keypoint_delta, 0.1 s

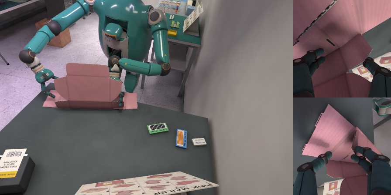R -432 713 739, 50 85 -14, 63 -24 74, 52, tips 0 -34 146, 12 40 146, -12 30 146. L -112 716 691, 2 80 -61, 86 -33 -40, 89, tips 0 54 146, 12 -53 146, -12 -51 146. Base. Camera 1558, 8 68 73, 99 -12 0

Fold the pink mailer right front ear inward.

R497502500503496508482509479t500512500i500497500m500489501 L499510501508497498500506506t500499500i500486499m500500500 B500500500
